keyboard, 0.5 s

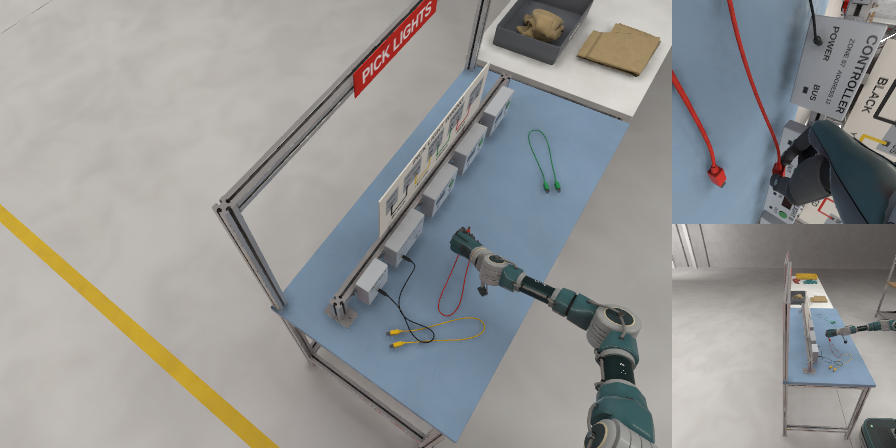R 320 1319 700, 35 50 79, -93 14 33, 1, tips 16 34 124, 16 57 127, 6 44 64, -10 41 57, -21 41 52. Base. Camera 2252, -8 86 50, 100 9 0

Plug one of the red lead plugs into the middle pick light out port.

> a1 r8 s5 i4 q10 l18 x1 middle 0 1 -1
